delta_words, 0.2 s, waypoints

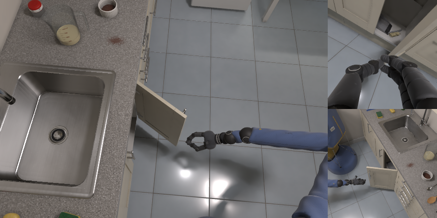R 212 1494 403, -80 60 5, -20 -35 92, 0, tips 0 -7 175, 15 4 177, -15 5 177. Camera 1859, 3 92 39, 100 -3 0

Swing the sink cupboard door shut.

R right 4 up 17 away 52 tipnear 1 ccw 6 tipleft 1t500513493i500490495m500490496
